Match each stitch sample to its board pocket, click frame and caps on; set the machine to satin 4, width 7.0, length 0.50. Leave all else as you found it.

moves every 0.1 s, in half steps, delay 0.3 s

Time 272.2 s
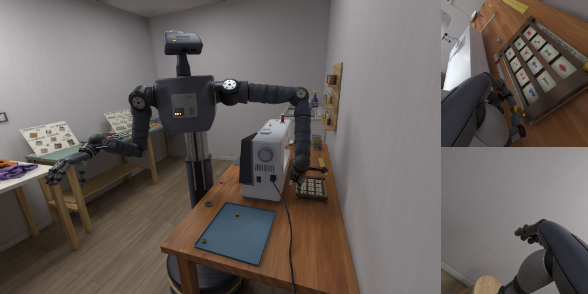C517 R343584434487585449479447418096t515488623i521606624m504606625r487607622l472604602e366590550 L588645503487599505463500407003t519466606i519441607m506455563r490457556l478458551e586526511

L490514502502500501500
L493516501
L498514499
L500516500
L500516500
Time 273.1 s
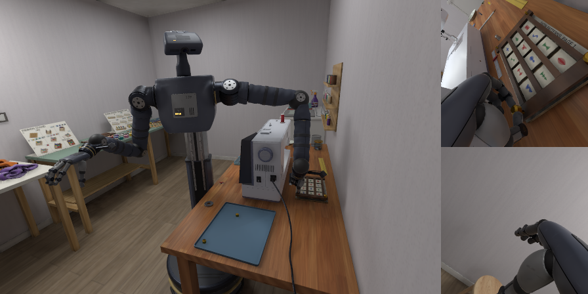C517 R343584434487585449479447418096t515488623i521606624m504606625r487607622l472604602e366590550 L587650504486599506463500407003t522466606i518441608m506455563r490457556l478458551e585530508

Lt500484492i503516490
hold
L500504500t500483492
L500496500
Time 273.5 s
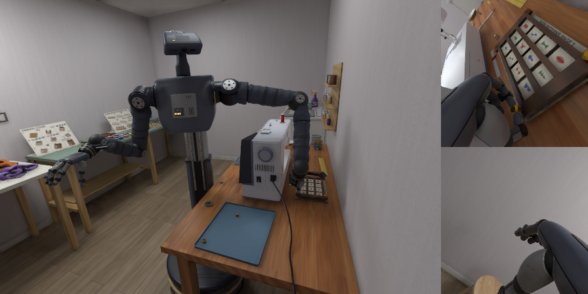C517 R342585434487585449479447418096t515488623i521606624m504606625r487607622l472604602e366590550 L587651504487599506463500407004t522466606i518441607m506455563r490457556l478458551e585531507

L500488500
L500478500
L500474500
L503478499
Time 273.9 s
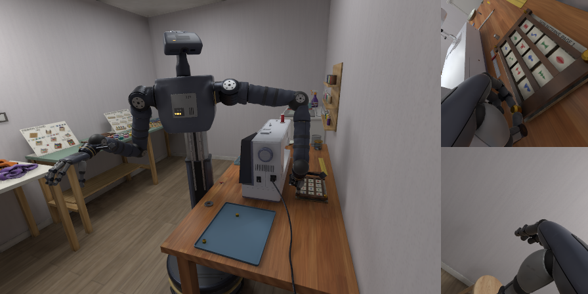C517 R343585434487585449479447418096t515488623i521606624m504606625r487607622l472604602e366590550 L587650504486599506463500407003t521466606i518441607m506455563r490457556l478458551e585530508

L508484497t501485492
L505492498
hold
L500500500
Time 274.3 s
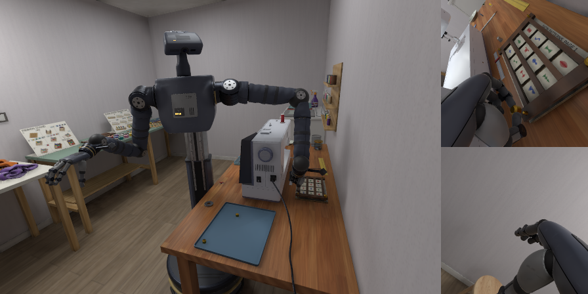C517 R343584434487585449479447418096t515488623i521606624m504606625r487607622l472604602e366590550 L588646504486599506463500407003t520466606i518441607m506455563r490457556l478458551e586526511

hold
hold
L495506502
L490512502
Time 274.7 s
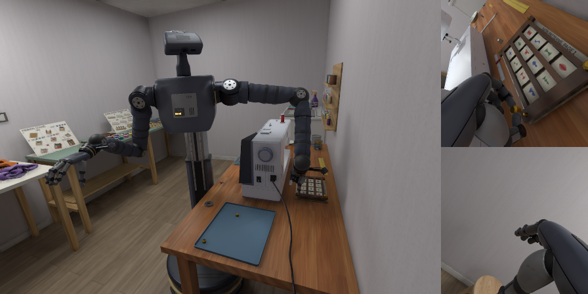C517 R343584434487585449479447418096t515488623i521606624m504606625r487607622l472604602e366590550 L588645503486599506463500407003t520466606i518441607m506455563r490457556l478458551e586526511

L493516501
L498516499
L500516500
L500516500
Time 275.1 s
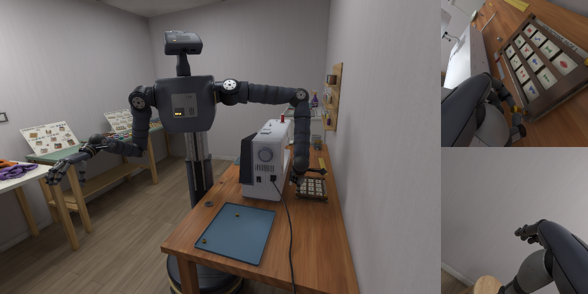C517 R343584434487585449479447418096t515488623i521606624m504606625r487607622l472604602e366590550 L587647503486599506463500407003t520466606i518441607m506455563r490457556l478458551e586528510

L500514500
L500512500
L499508502
hold
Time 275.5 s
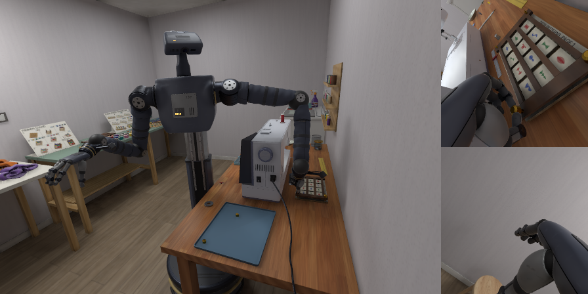C517 R343584434487585449479447418096t515488623i521606624m504606625r487607622l472604602e366590550 L587650503486599506463500407003t520466606i518441607m506455563r490457556l478458551e585530508

hold
Lt501484492i504516490
L498504499
L498496499t501483491i504516489
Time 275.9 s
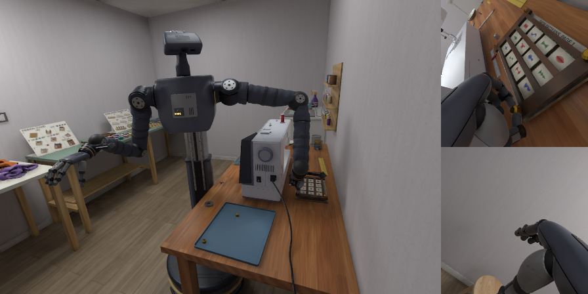C517 R342584434487585449479447418096t515488623i521606624m504606625r487607622l472604602e366590550 L587651503487599506463500407004t520467606i518441607m506455563r490457556l478458551e585531507

L498486499
L500478500
L502474501
L503478499
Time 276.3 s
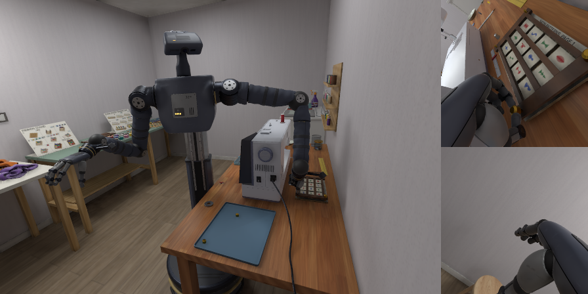C517 R343584434487585449479447418096t515488623i521606624m504606625r487607622l472604602e366590550 L587650503486599506463500407003t518466606i518441607m506455563r490457556l478458551e585530508

L508484497
L506492496
hold
hold
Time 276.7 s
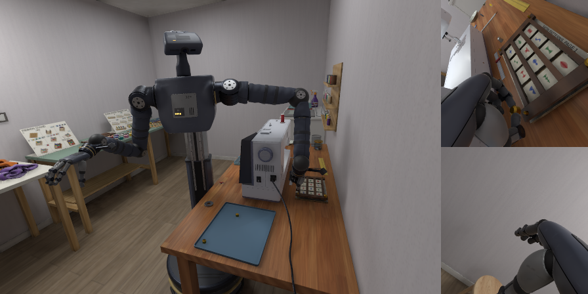C517 R343584434487585449479447418096t515488623i521606624m504606625r487607622l472604602e366590550 L587645503486599506463500407003t518466606i518441607m506455563r490457556l478458551e586526511

hold
L498512504
L498526506498500499500
L498528504
L499520502
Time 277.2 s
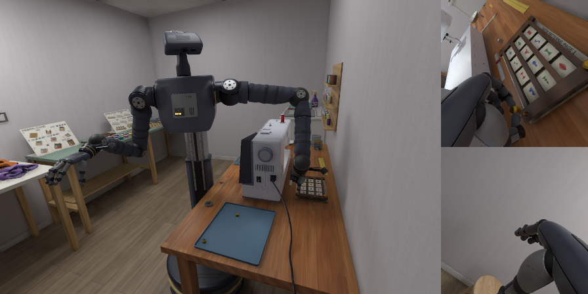C517 R343584434487585449479447418096t515488623i521606624m504606625r487607622l472604602e366590550 L588645503486599506463500407003t518466606i518441607m506455563r490457556l478458551e586527510

L500514500
L500512500
L500508500
hold
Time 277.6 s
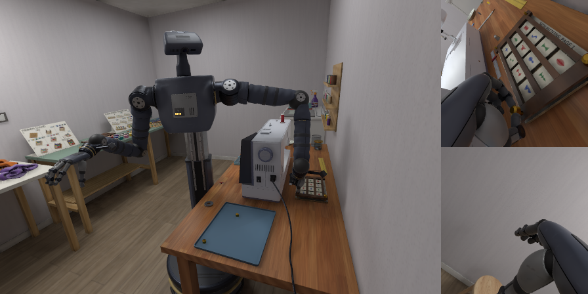C517 R343584434487585449479447418096t515488623i521606624m504606625r487607622l472604602e366590550 L588650504486599505463500407003t518466606i518441607m506455563r490457556l478458551e585530508

hold
hold
L500496500t503482491i504517489
L500486500
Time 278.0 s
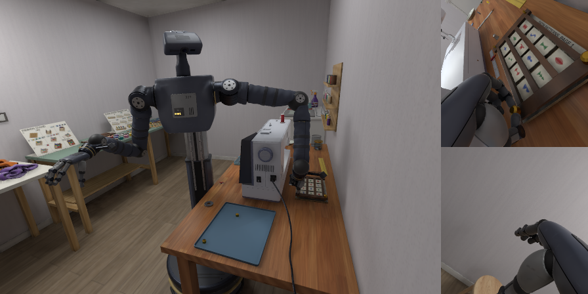C517 R342584434487585449479447418096t515488623i521606624m504606625r487607622l472604602e366590550 L588651504487599505463500407003t518466606i518441607m506455563r490457556l478458551e585531508

L502478501
L500474500
L503478499
L505484498
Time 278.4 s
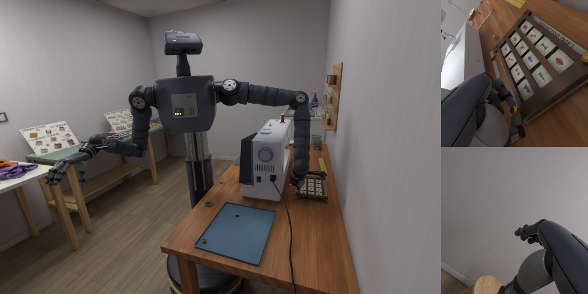C517 R343584434487585449479447418096t515488623i521606624m504606625r487607622l472604602e366590550 L588649504487599505463500407003t518466606i518441607m506455563r490457556l478458551e586529509

L505492498
Lt502483491i503516490
hold
hold
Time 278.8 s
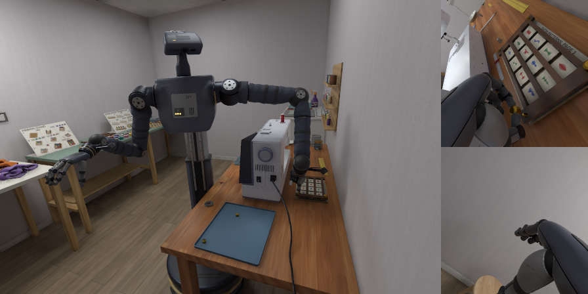C517 R343584434487585449479447418096t515488623i521606624m504606625r487607622l472604602e366590550 L588645503487599505463499407003t518466606i518441607m506455563r490457556l478458551e586526511

L494506504501500498500
L489512506
L489516504
L496514500
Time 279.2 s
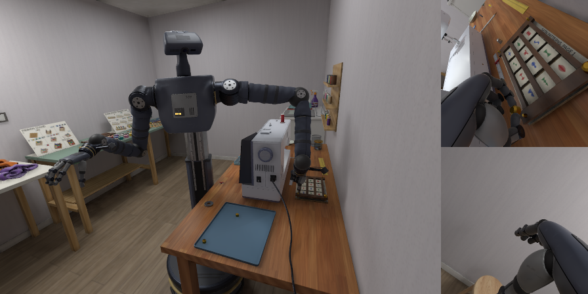C517 R343584434487585449479447418096t515488623i521606624m504606625r487607622l472604602e366590550 L589645503487599505463500407003t518466606i520441607m506455563r490457556l478458551e586526511

L500516500t503485492
L502516501
L500516500i502515490
L500514500
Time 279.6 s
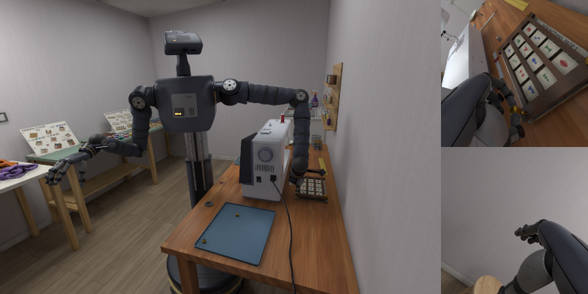C517 R343584434487585449479447418096t515488623i521606624m504606625r487607622l472604602e366590550 L587648504487599505463500407003t518466606i520441607m506455563r490457556l478458551e585529509

hold
L500502500
hold
hold
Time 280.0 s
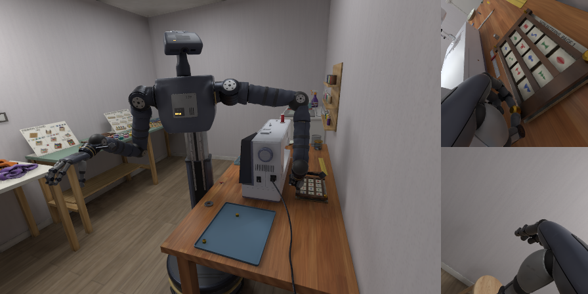C517 R343584434487585449479447418096t515488623i521606624m504606625r487607622l472604602e366590550 L587651504487599505463500407003t518466606i518441607m506455563r490457556l478458551e585531508

hold
L500504500
L500510500
L500512500
L500512500
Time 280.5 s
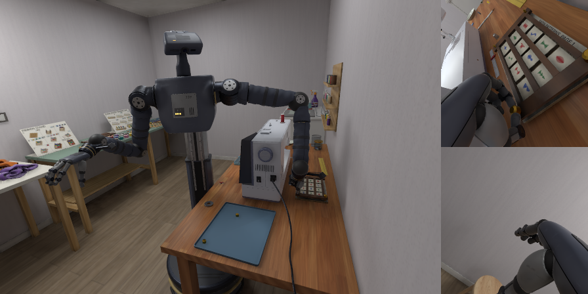C517 R343584434487585449479447418096t515488623i521606624m504606625r487607622l472604602e366590550 L587652504487599505463500407003t518466606i518441607m506455563r490457556l478458551e585531508

L500512500
L500512500
L502512501500500500500t503483491i504516490
Lt503482491i504517490
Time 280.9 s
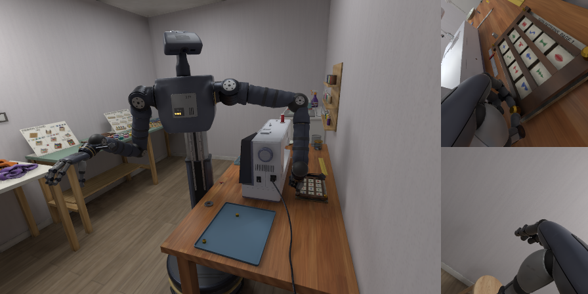C517 R342584434487585449479447418096t515488623i521606624m504606625r487607622l472604602e366590550 L587653504488599505463500407003t518466606i518441606m506455563r490457556l478458551e584532507

L502504501t503481490i504518489
L502500501
L502498501
hold
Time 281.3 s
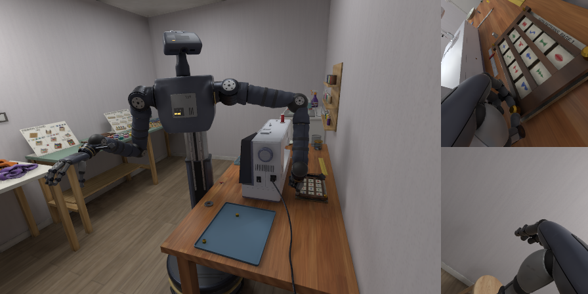C517 R342585434487585449479447418096t515488623i521606624m504606625r487607622l472604602e366590550 L587653504488599505463500407003t518466606i518441606m506455563r490457556l478458551e584533507

hold
Lt503486493i503513492
Lt501495498i501505498
Lt500501500i500499500
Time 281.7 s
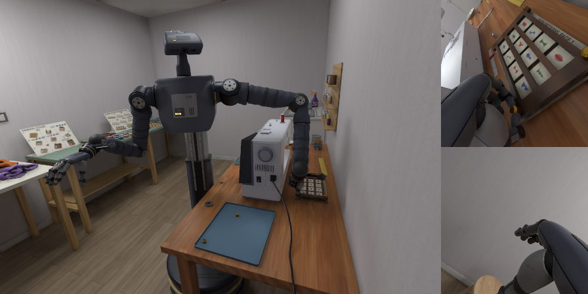C517 R343584434487585449479447418096t515488623i521606624m504606625r487607622l472604602e366590550 L587653504488599505463500407003t518466606i518441607m506455563r490457556l478458551e584532507

Lt500502500i500498500
Lt500503500i500496500
Lt500504500i500496500
Lt499507500i499493500m500501505r500502504l500502504
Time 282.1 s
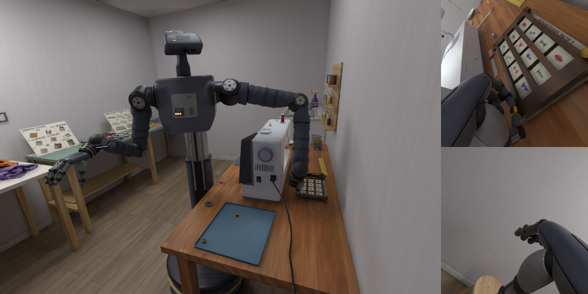C517 R343584434487585449479447418096t515488623i521606624m504606625r487607622l472604602e366590550 L587653504488599505463500407006t518468606i518440607m506455563r490457556l478458551e584532507

Lt499505500m500501506r500501504l500501503
Lm500500506r500502507l501502506
Li500499501m500500506l501500503
L498496499m500500505r500500504l500500503
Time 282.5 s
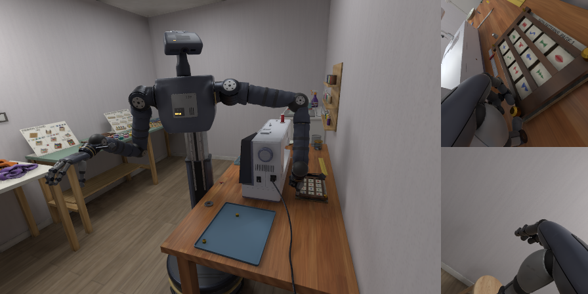C517 R343584434487585449479447418096t515488623i521606624m504606625r487607622l472604602e366590550 L587653504488599505463500407015t517475606i518433607m506456567r490459559l478460554e584532507

L498478499m500501504r500500502l500500502
L500454496m500500502r500500502l500501503
L498432475l501500501
L494420452r500500501l501500501
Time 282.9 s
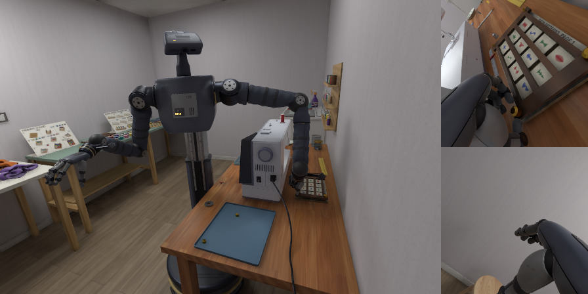C517 R343584434487585449479447418096t515488623i521606624m504606625r487607622l472604602e366590550 L587651504488599505463500407016t517475606i518432608m506456573r490459564l478460558e585531508

L489422424
L483430402500498500500
L471438390500494500500
L461444388502490501500
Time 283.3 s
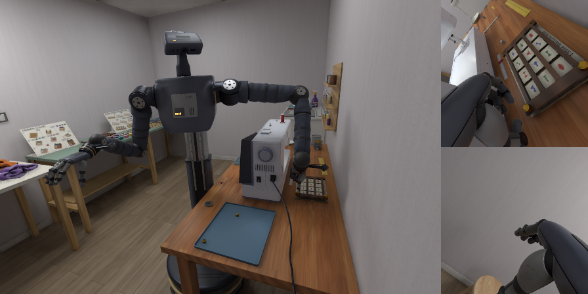C517 R343584434487585449479447418096t515488623i521606624m504606625r487607622l472604602e366590550 L586636495488599505463500407016t517475606i518432608m506456574r490459566l479461559e587523513

L451452390502488501500e486518442
L442458391500486500500e482516436
L433462393500482500500e476518429
L426468399500480500500
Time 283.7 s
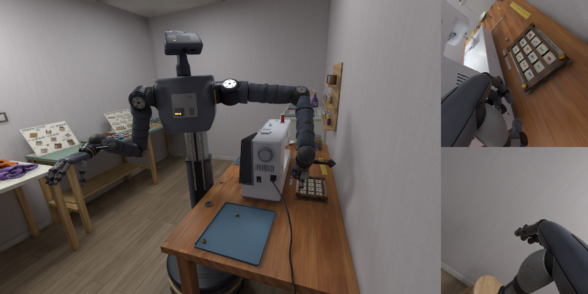C517 R343584434487585449479447418096t515488623i521606624m504606625r487607622l472604602e366590550 L579623472487599505469501405016t517475606i518432608m506456574r490459566l479461560e585525505

L413480408500478500500
L400494423499476502500
L391510440499472502500
L384524455499470502500
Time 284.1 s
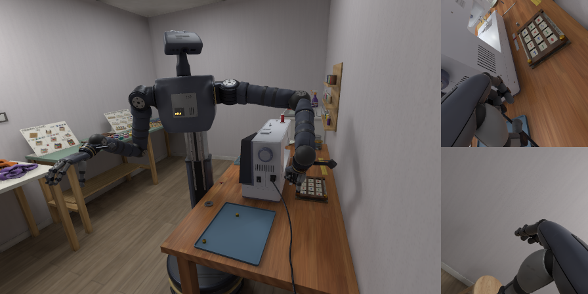C517 R343584434487585449479447418096t515488623i521606624m504606625r487607622l472604602e366590550 L563617450487599503483501401016t517475606i518432608m506456574r490459566l479461560e579530489

L382534471499470502500
L380540481499470502500
L380544486500470500500
L380544486499470502500e455532463
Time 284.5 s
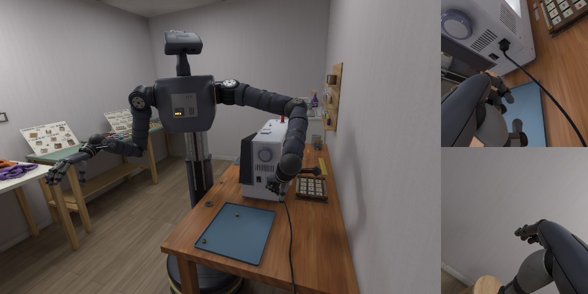C517 R343584434487585449479447418096t515488623i521606624m504606625r487607622l472604602e366590550 L539621439486599500504500400016t517475606i518432608m506456574r490459566l479461560e570537477

L380544486499470502500e451534466
L381544484497470501500
L380544486499472502500
L381542484499470502500
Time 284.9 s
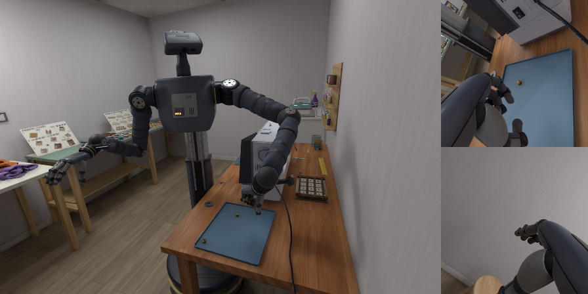C517 R343584434487585449479447418096t515488623i521606624m504606625r487607622l472604602e366590550 L516629436486599497524501403016t517475606i518432608m506456574r490459566l479461560e563543471

L380544486497470501500
L382544486497470501500
L388542487499472502500
L400542485497476501500
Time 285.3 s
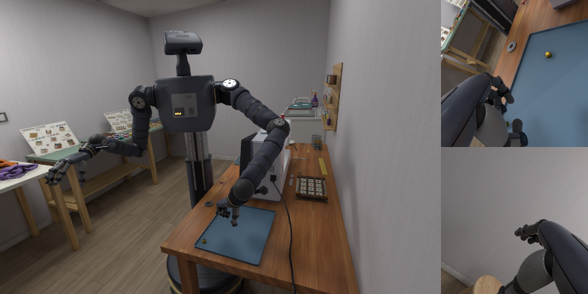C517 R343584434487585449479447418096t515488623i521606624m504606625r487607622l472604602e366590550 L487640432487599494547501412016t517475606i518432608m506456574r490459566l479461560e547555463

L432546491497484501500
L467548497497492501500
L492532499
L498512499
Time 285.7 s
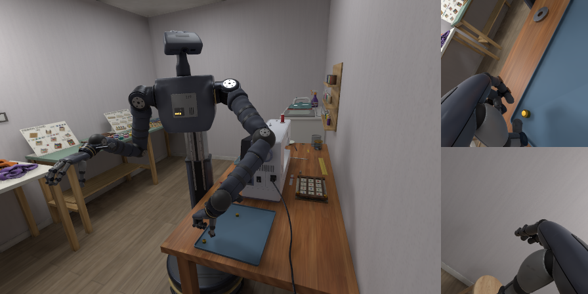C517 R342584434487585449479447418096t515488623i521606624m504606625r487607622l472604602e366590550 L467649429488599492561501421016t517475606i518432608m506456574r490459566l479461560e532562460

hold
L500500500500500500500
hold
L502502501
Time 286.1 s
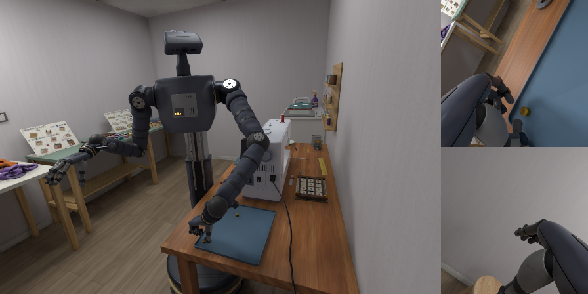C517 R343584434487585449479447418096t515488623i521606624m504606625r487607622l472604602e366590550 L465653429488599491562500422016t517475606i518432608m506456574r490459566l479461560e529565461

L503514503
L504526506
L501528503
L500522500498500499500
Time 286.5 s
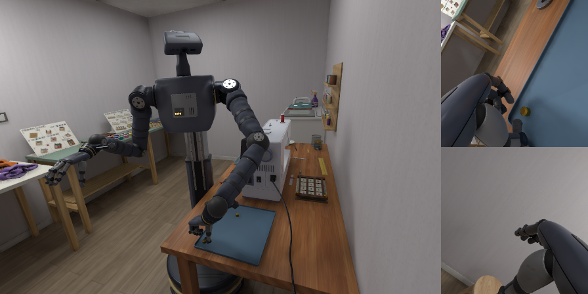C517 R343584434487585449479447418096t515488623i521606624m504606625r487607622l472604602e366590550 L466655429488599491562500422016t517475606i518432608m506456574r490459566l479461560e528565461

L500514500
L502508501
L502506501
Li499499500
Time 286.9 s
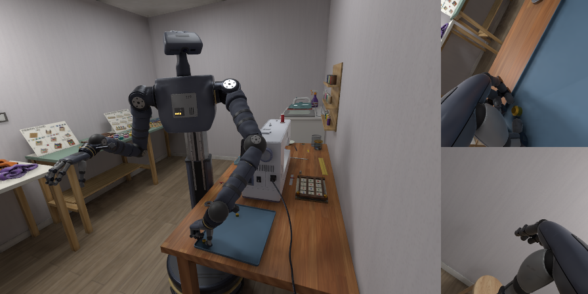C517 R343584434487585449479447418096t515488623i521606624m504606625r487607622l472604602e366590550 L466659430488599490562500422016t517475606i518432607m506456574r490459566l479461560e526567462

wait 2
Lt500496500i500503501
Lt500488500i501511501
Lt500494498i500505499m500500499r500500499l500500499
Lt501486494i502512494m500500497r500500497l500500497
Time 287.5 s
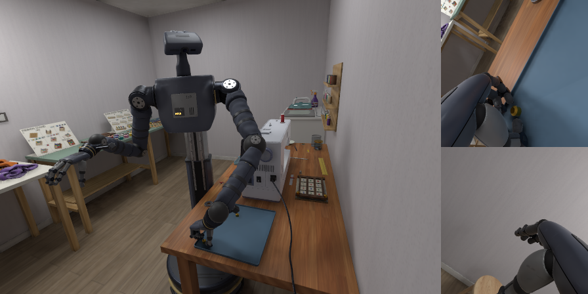C517 R343584434487585449479447418096t515488623i521606624m504606625r487607622l472604602e366590550 L466659430488599490562500422016t517475606i517432607m506456574r490459566l479461560e526567462

Lt503480488i504518487
Lt503480489i504519488m500500497r500500497l501500497
L503500499t502480488i504520488m500500497r500500497l501499498
L504482500t502480488i505522487m500500497l501499498
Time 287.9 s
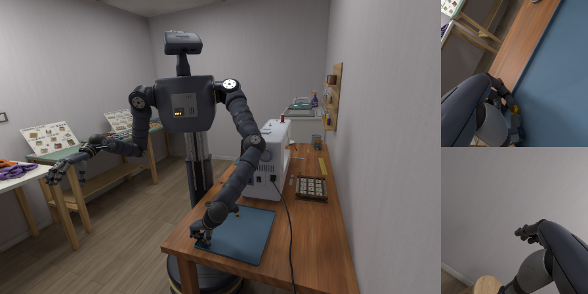C517 R343584434487585449479447418096t515488623i521606624m504606625r487607622l472604602e366590550 L465659430488599490562500422003t518465604i518439606m507456572r490459564l479461558e525567462

L508458501i505523486m500500497r500500497l500500498
L530436506500506500500i505523485m500500497l500500498
L560428513500514500500m500500497r500499497l500500498
L591432517500520500500t502482487i505521485m500500497l500499498
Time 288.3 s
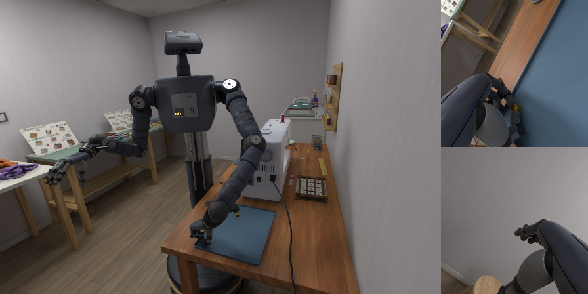C517 R343584434487585449479447418096t515488623i521606624m504606625r487607622l472604602e366590550 L466658430488599490562500422001t519463605i518438607m507456569r490460561l479460555e527567462

L609440520502524501500
L617446522502528501500t501483488i505520486m500499498r500499498l500499499
L617446522502528501500t500483489i504519487l500499499
L616446524502528501500t501484490r499499499
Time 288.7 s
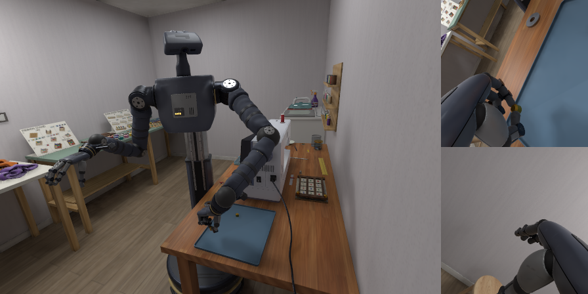C517 R343584434487585449479447418096t515488623i521606624m504606625r487607622l472604602e366590550 L480642433487599491553499415001t519464605i518439608m507456565r490459558l479459552e547556464

L616446524501528498500i504518488r499499499
L617446522501528498500t501485491
L617446522503528499500
L617446522502528501500
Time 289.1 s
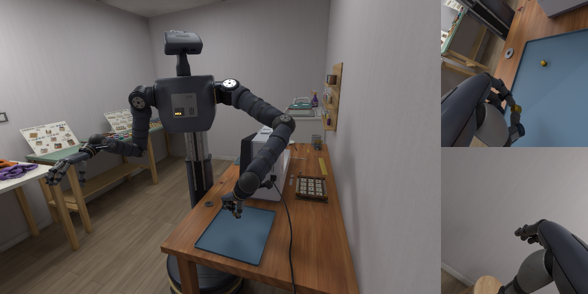C517 R343584434487585449479447418096t515488623i521606624m504606625r487607622l472604602e366590550 L505631438485599494535500406002t519464605i518439608m507455563r490458556l478458551e562546471

L617446522500526500500
L619446523501526498500e542450544
L619446523501528498500
L615448525503528499500
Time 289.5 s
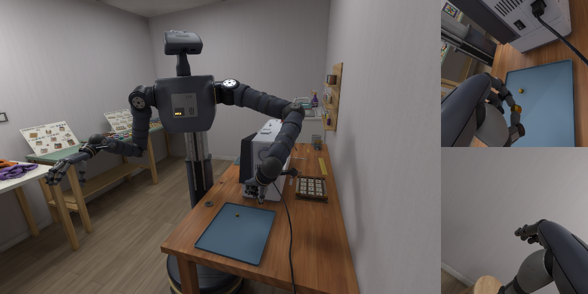C517 R343584434487585449479447418096t515488623i521606624m504606625r487607622l472604602e366590550 L527621442484599497518500402002t519464605i518439608m507455563r490457556l478458551e571538478

L614456534503528499500
L610472549500528500500t500486492i504517489
L603490568500528500500
L589516586501526498500
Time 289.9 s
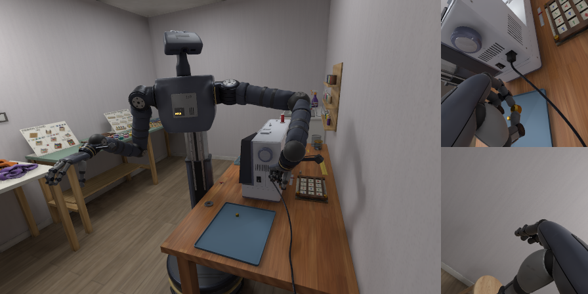C517 R343584434487585449479447418096t515488623i521606624m504606625r487607622l472604602e366590550 L555608449484599501496500400002t519464605i518439608m507455563r490457556l478458551e581527492

L574534597501524498500
L559544606501520498500
L551546609500516500500
L546546611500512500500
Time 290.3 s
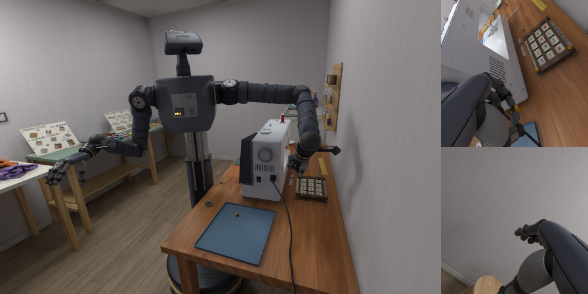C517 R343584434487585449479447418096t515488623i521606624m504606625r487607622l472604602e366590550 L575608464484599504476500403002t518464605i518439608m507455563r490457556l478458551e586522507

L545542613500508500500
L542538616501504498500
L541536618501502498500e501470548
L540534619e499478539
